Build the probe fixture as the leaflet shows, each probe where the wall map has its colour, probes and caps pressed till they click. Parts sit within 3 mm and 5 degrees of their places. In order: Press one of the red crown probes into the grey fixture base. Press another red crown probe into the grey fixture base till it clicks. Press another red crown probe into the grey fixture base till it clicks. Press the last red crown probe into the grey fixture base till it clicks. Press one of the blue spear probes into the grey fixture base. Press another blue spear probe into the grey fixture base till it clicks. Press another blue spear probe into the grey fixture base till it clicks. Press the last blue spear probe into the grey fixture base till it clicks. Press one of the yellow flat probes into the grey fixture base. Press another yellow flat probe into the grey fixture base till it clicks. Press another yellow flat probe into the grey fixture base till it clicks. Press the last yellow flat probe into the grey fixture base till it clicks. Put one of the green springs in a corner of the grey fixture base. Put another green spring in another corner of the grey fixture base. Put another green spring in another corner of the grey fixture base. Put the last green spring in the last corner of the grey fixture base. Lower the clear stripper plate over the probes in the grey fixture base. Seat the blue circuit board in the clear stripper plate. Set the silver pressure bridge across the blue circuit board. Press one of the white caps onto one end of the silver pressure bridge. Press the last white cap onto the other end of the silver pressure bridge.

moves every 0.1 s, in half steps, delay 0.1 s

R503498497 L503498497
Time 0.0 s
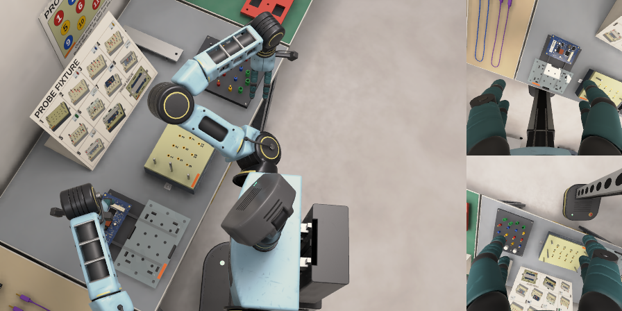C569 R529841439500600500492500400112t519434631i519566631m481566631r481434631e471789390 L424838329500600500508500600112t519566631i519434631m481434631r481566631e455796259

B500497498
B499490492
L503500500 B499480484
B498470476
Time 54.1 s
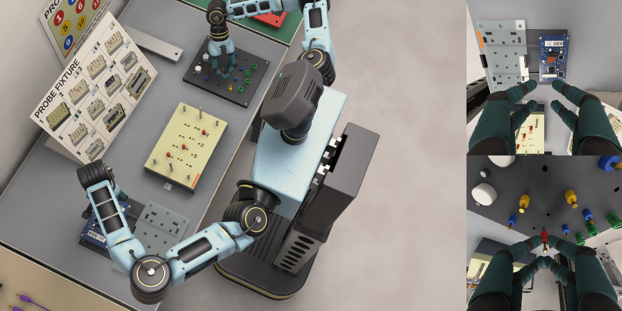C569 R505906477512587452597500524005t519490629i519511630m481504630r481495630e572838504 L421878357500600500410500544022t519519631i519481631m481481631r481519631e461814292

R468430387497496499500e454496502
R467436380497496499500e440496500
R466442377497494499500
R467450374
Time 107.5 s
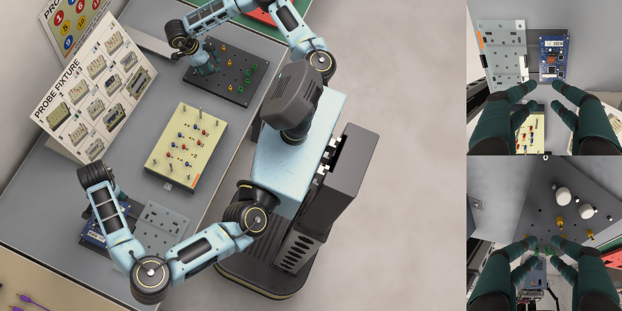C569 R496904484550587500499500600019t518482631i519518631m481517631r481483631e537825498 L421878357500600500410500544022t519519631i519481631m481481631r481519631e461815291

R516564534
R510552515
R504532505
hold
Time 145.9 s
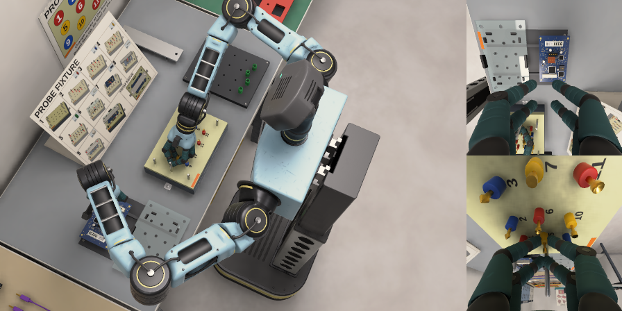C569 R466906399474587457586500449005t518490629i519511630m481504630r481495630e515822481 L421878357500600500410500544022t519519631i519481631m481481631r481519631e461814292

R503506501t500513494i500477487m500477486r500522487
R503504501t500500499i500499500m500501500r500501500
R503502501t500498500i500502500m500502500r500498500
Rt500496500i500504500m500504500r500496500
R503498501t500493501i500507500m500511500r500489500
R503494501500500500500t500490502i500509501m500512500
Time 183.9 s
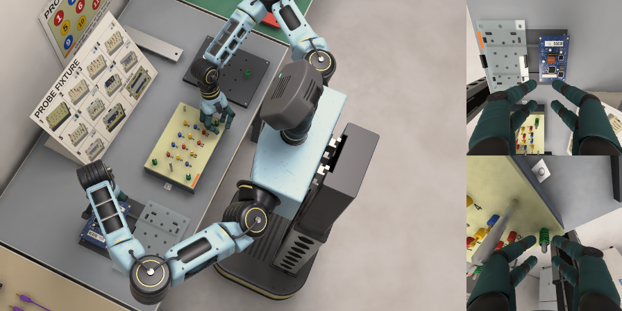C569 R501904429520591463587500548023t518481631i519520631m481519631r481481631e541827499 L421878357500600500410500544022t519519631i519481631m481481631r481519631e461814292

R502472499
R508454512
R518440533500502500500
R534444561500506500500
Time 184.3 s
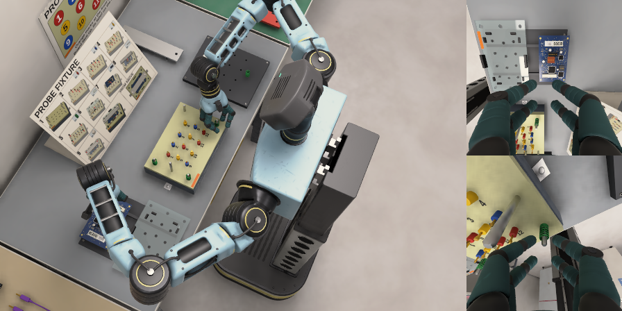C569 R501900429520591463588500548023t518481631i519520631m481519631r481481631e542826500 L421878357500600500410500544022t519519631i519481631m481481631r481519631e461814292

R547462589500508500500
R559488609499510498500
R563506618499510498500
R565520622499510498500
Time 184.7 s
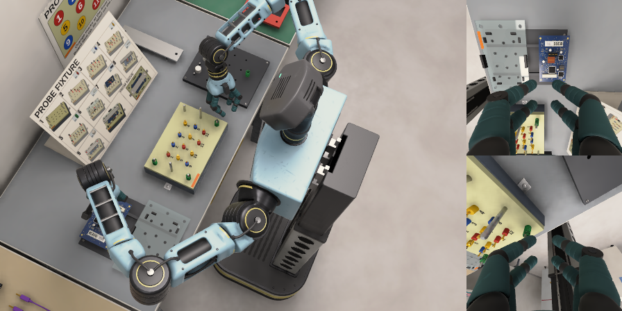C569 R507893442518591462590501545023t518481631i519520631m481519631r481481631e559825504 L421878357500600500410500544022t519519631i519481631m481481631r481519631e461814292

R565528622501510497500
R564536620502510499500
R562540617502510499500
R558546608502510499500
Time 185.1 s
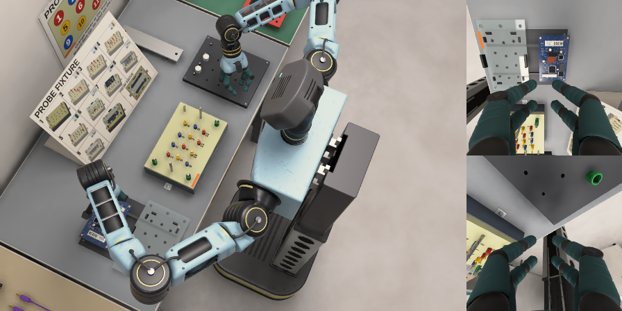C569 R517897462516590460592501539023t518481631i519520631m481519631r481481631e580828503 L421878357500600500410500544022t519519631i519481631m481481631r481519631e461814292

R551548593501508497500
R539546572504506498500
R528542549504504498500
R516532528
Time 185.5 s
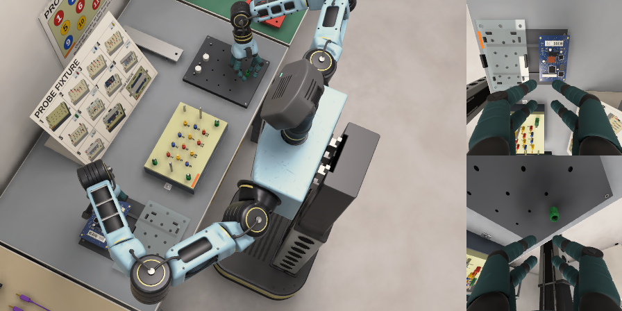C569 R525905478514590459594501534023t518481631i519520631m481519631r481481631e590830501 L421878357500600500410500544022t519519631i519481631m481481631r481519631e461814292

R508520512
hold
hold
hold
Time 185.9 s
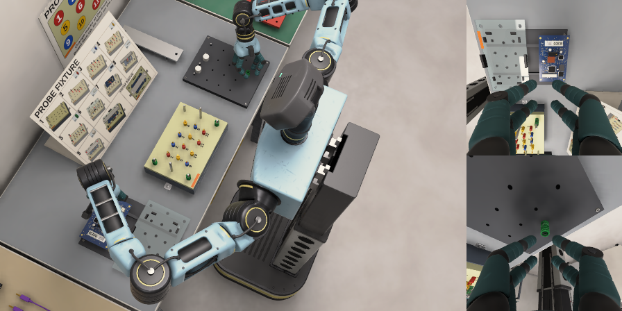C569 R527909482514591460594500533023t518481631i519520631m481519631r481481631e590831501 L421878357500600500410500544022t519519631i519481631m481481631r481519631e461814292

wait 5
R501498497
hold
hold
R503510496
R505522497
R505530497
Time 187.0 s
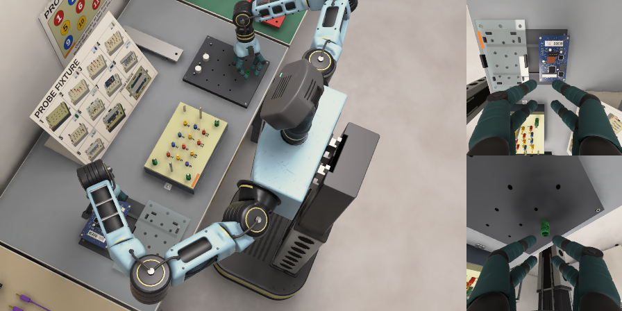C569 R527909482514591460594500533023t518481631i519520631m481519631r481481631e590831501 L421878357500600500410500544022t519519631i519481631m481481631r481519631e461814292

R504528498
R502520499
hold
hold
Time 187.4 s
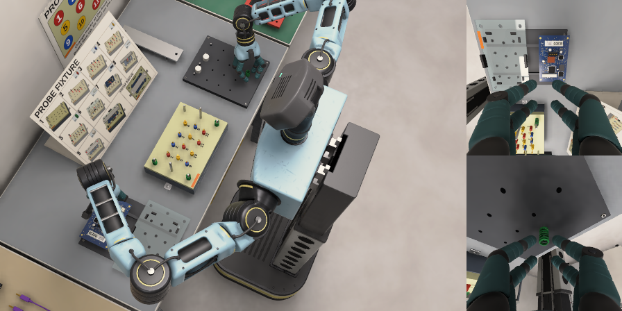C569 R527914481514591460594500533023t518481631i519520631m481519631r481481631e589831501 L421878357500600500410500544022t519519631i519481631m481481631r481519631e461814292

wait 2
Rt500505500i500496500m500495500r500505500
hold
Rt500505500i500496500
Rt500505500i500496500m500495500r500505500
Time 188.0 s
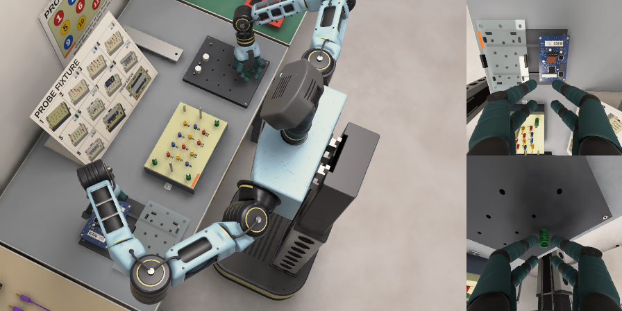C569 R527915481514591460594500533017t518484631i519517631m481517631r481484631e589831501 L421878357500600500410500544022t519519631i519481631m481481631r481519631e461814292

Rt500505500i500496500m500495500r500505500
Rt500501500i500501500r500505500
Rt500499499m500495500r500505500
Rm500495500r500505500
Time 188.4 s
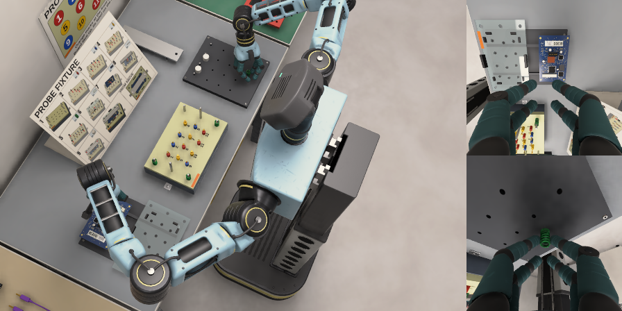C569 R527915481514591460594500533013t518487632i519516631m481511631r481489631e589831501 L421878357500600500410500544022t519519631i519481631m481481631r481519631e461814292

Rr500505500
Rm500495500r500505500
Rt500501500i500498499m500499499r500501499
hold
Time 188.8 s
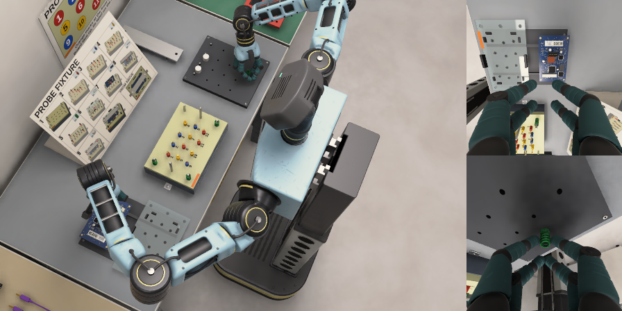C569 R527915482514591460594500533015t518486631i519517631m481507631r481493632e589831501 L421878357500600500410500544022t519519631i519481631m481481631r481519631e461814292

R501490497t500504500i500496500m500497499r500503499
R501476497t500501500i500499500m500498499r500502499
R488460488500502500500
R467450472500504500500r500502499
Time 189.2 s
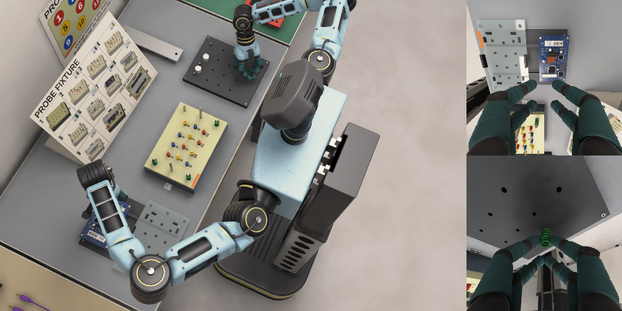C569 R527913481514591460594500533013t518487631i519516631m481507631r481493631e589831501 L421878357500600500410500544022t519519631i519481631m481481631r481519631e461814292

R443444454500506500500i500498499m500497499r500503499
R421444440500506500500e433484518 Le499500503
R410446432498508501500e418480519
R405450430500510500500t500501500e406474516
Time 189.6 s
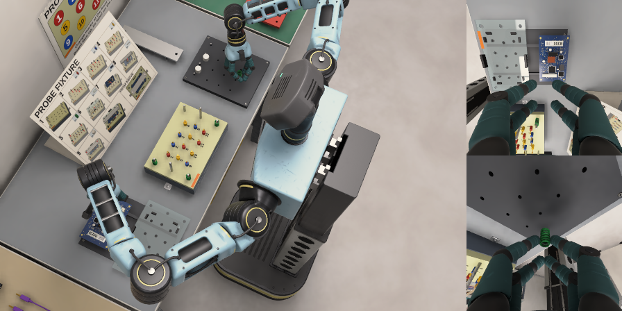C569 R517904474513591460595500530013t518486631i519516631m481507631r481494631e584830503 L421878357500600500410500544022t519519631i519481631m481481631r481519631e461814292

R403454427498510501500i500499500
R402456425498510501500
R401458423498510501500t500502499
R401462423498510501500
